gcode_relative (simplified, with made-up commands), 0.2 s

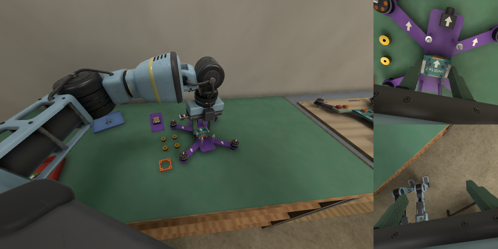R 365 -339 206, 0 0 -100, 0 -100 0, 110. L 548 80 46, 0 0 -100, 57 -82 0, 50. Base. Head 19 44. Camera 217 27 384, 68 24 -69, 33 -95 0

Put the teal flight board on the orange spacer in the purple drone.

T2 G91 G1 X0.0 Y0.0 Z0.0 A0.0 B0.0 C0.0 S59.8
